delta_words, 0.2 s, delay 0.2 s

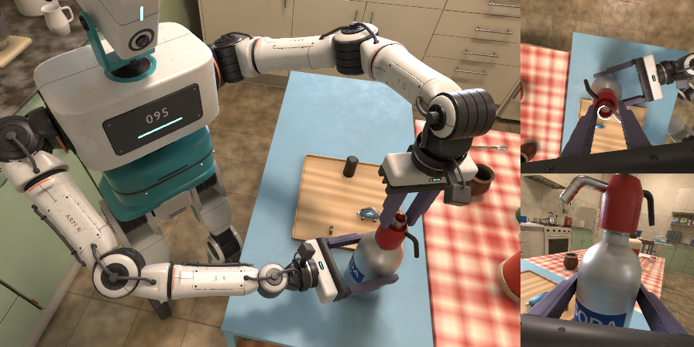R 273 728 346, 96 11 26, 26 0 -97, 96. L 260 559 343, 0 100 0, -100 0 -9, 38. Base. Camera 1677, 0 78 63, 100 0 0

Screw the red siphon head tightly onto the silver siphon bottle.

R right 0 tipaway 0 close 10 L right 0 ccw 49 B500500500
